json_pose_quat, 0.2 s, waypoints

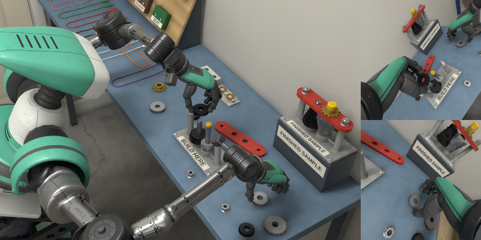R 652 -372 40, 2 0 -100, 95 32 2, 58, tips 15 10 125, 21 83 126, 4 83 126, -12 83 122, -27 86 109. L 565 -139 156, 3 -1 -100, -98 21 -3, 36, tips 15 -20 125, 21 -70 126, 4 -70 126, -12 -64 122, -28 -65 110. Base. Camera 206 -1052 1001, 23 70 -67, 95 -31 1
{"right": {"position": [0.652, -0.372, 0.040], "rotation": [0.007, 0.585, 0.811, 0.008], "gripper": 0.058, "thumb": [0.015, 0.010, 0.125], "index": [0.021, 0.083, 0.126], "middle": [0.004, 0.083, 0.126], "ring": [-0.012, 0.083, 0.122], "little": [-0.027, 0.086, 0.109]}, "left": {"position": [0.565, -0.139, 0.156], "rotation": [0.007, -0.629, 0.777, -0.013], "gripper": 0.036, "thumb": [0.015, -0.020, 0.125], "index": [0.021, -0.070, 0.126], "middle": [0.004, -0.070, 0.126], "ring": [-0.012, -0.064, 0.122], "little": [-0.028, -0.065, 0.110]}, "base": [0.000, 0.000, 0.000]}

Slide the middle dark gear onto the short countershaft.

{"right": {"rotation": [0.007, 0.584, 0.811, 0.008]}, "left": {"position": [0.566, -0.134, 0.132], "rotation": [0.004, -0.630, 0.777, -0.014], "gripper": 0.021, "thumb": [0.016, -0.032, 0.123], "index": [0.020, -0.062, 0.125], "middle": [0.004, -0.066, 0.124]}}
